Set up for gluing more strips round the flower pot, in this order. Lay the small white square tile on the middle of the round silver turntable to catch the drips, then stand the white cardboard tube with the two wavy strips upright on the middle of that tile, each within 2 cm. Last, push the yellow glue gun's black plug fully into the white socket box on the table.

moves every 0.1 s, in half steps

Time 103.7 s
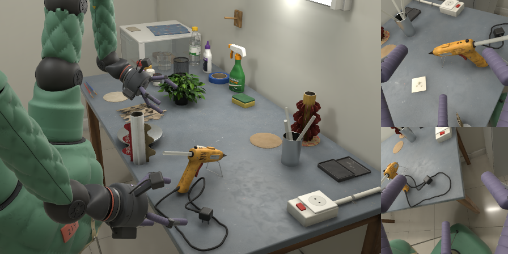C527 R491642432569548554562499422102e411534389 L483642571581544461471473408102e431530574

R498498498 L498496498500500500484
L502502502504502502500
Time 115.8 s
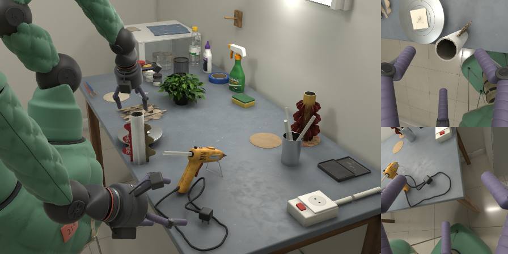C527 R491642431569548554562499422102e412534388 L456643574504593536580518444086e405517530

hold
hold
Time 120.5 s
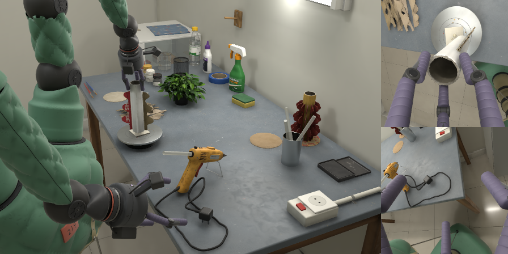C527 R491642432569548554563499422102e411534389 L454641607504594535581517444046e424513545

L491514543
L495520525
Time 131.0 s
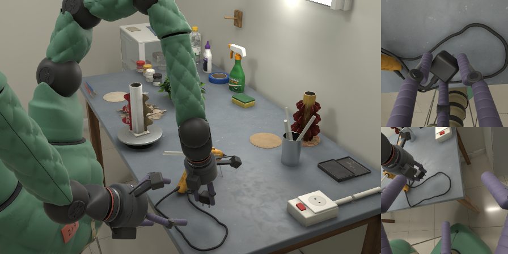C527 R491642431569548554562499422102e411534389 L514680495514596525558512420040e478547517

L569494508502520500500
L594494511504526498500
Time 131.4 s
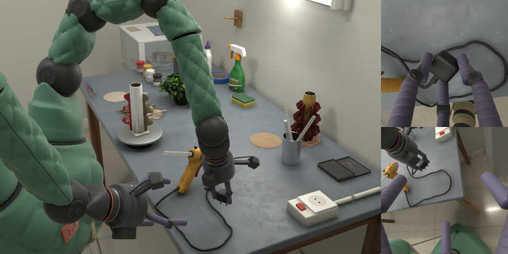C527 R491642431569548554562499422102e411534389 L528679496518595525547514413040e483549518

L626494513504536498500
L627492515503536496500
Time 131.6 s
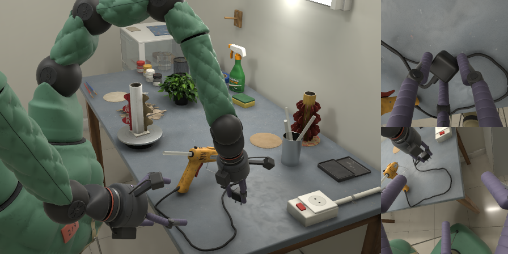C527 R491642431569548554562499422102e411534389 L539679497521595523537515408040e486552519

L629492515503536496500
L627492515503538496500
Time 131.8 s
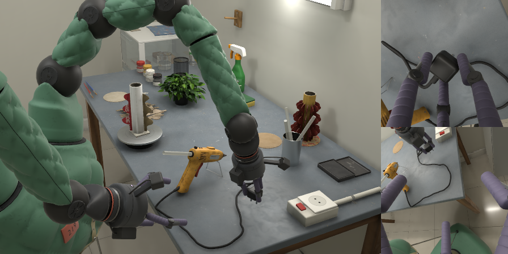C527 R491642431569548554562499422102e411534389 L550679499524595522527515405040e490554519

L628492513503538496500
L626492513503538496500
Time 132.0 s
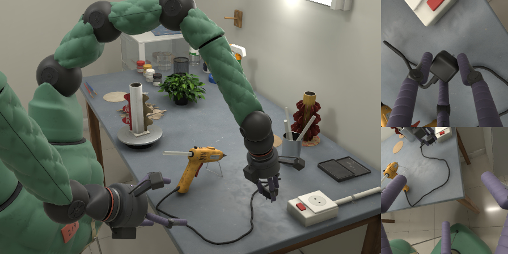C527 R491642431569548554562499422102e411534389 L559679500526594521519516403040e493558520

L622492514503536496500
L612492513502532496500
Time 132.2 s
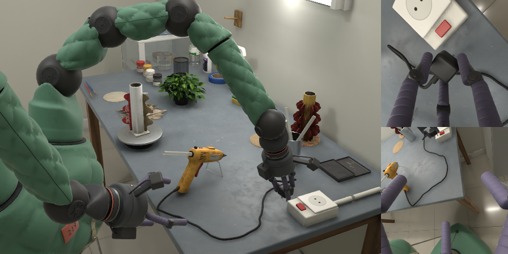C527 R491642431569548554562499422102e411534389 L572678501529594518506517402040e497561520

L590494509502526496500
L565494506502520496500
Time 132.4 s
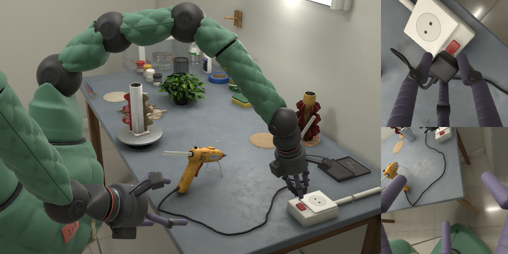C527 R491642431569549554562499422102e411534389 L581678502531594516498517402040e500565520

L537494504
hold
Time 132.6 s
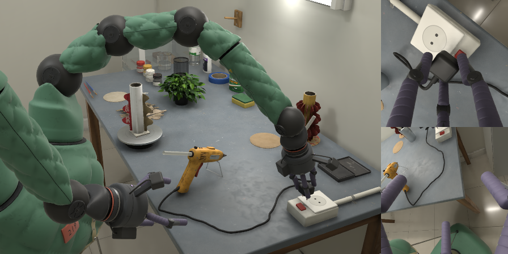C527 R491642431569549554562499422102e411534389 L585678502532593515494518402040e501567520

hold
hold
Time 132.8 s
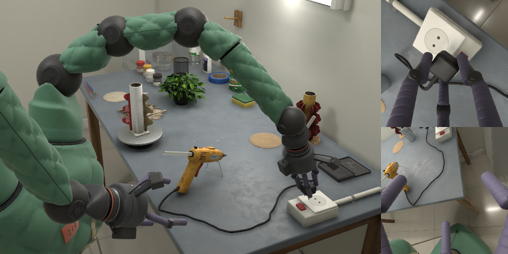C527 R491642431569548554562499422102e411534389 L586678503533593515493518402040e501567520

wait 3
L496496498
hold
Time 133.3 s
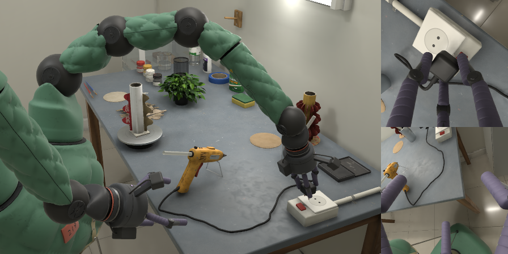C527 R491642431569548554562499422102e411534389 L586678502533593515493518402040e501567520

hold
hold
L511496507
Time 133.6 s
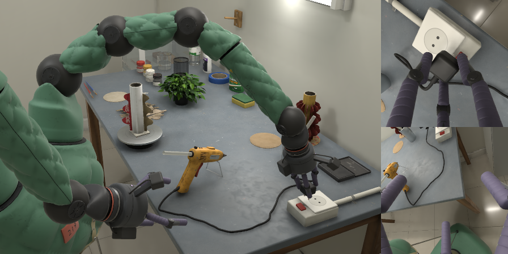C527 R491642431569548554562499422102e411534389 L586678502533593515493518402040e501567520

L526496513500502500500
L541498521
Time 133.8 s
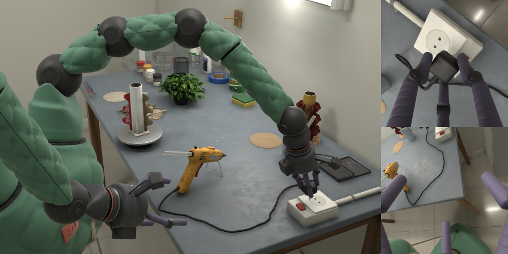C527 R491642431569548554562499422102e411534389 L587678503533593515493518402040e501568520

L547500525
L539506522
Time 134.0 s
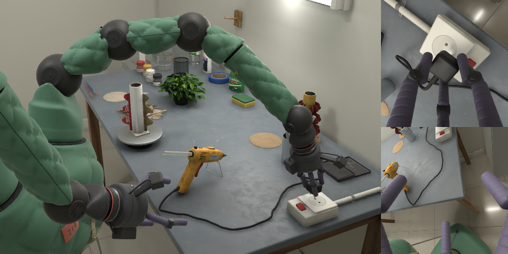C527 R491642431569548554562499422102e411534389 L592678505533593514492518402040e503571520

L528512515
L513516509
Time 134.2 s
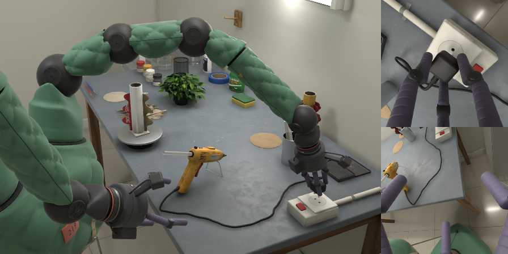C527 R491642431569549554562499422102e411534389 L595679507533593514492518402040e504574520

L504518503
L498520502
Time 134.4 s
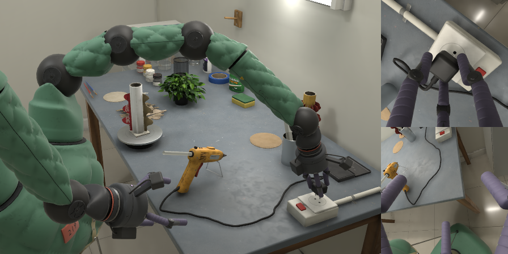C527 R491642431569549554562499422102e411534389 L595681507533593514492518402040e505576520

L498520500
L498518500
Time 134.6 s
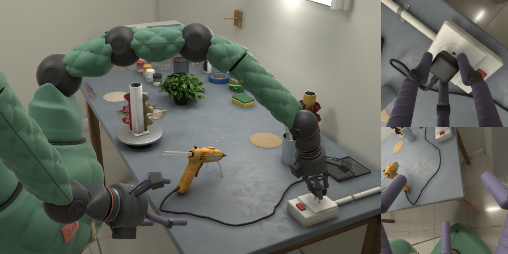C527 R491642431569548554562499422102e411534389 L595683507533593514492518402040e505578520

L498518500
L496516500
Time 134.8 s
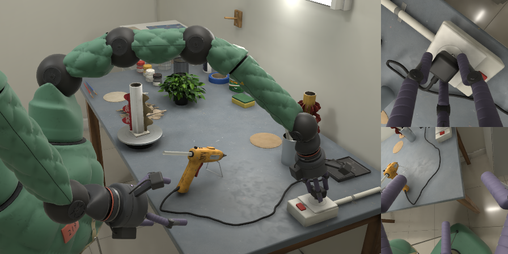C527 R491642431569548554562499422102e411534389 L596685507533593514492518402040e505579520

L496516500
L496516500
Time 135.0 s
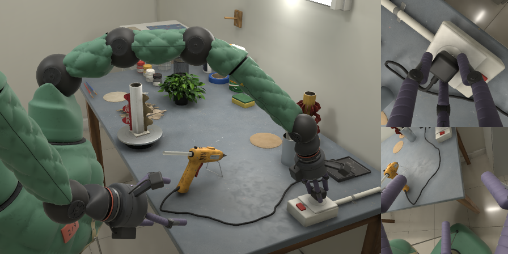C527 R491642431569548554562499422102e411534389 L596686507534593514493518402040e505580520

hold
L496510500
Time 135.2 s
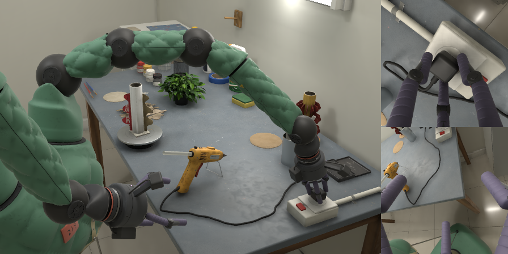C527 R491642431569548554562499422102e411534389 L596687507534593514493518402040e506581520

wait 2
L494504501
L494510501
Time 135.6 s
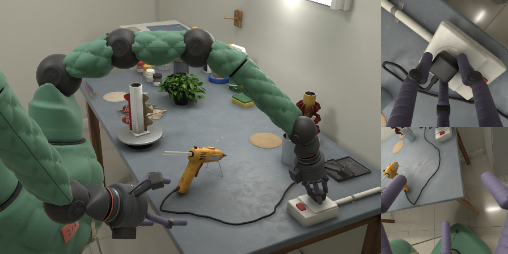C527 R491642431569548554562499422102e411534389 L596687507534593514493518402040e506581520

L492514501
L492518501500502502500
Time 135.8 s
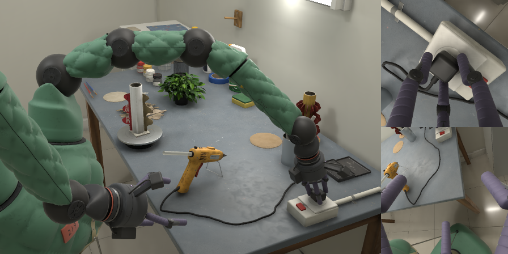C527 R491642431569548554562499422102e411534389 L595687507534593514493518402040e506581520

L490522499500502504500
L490528499
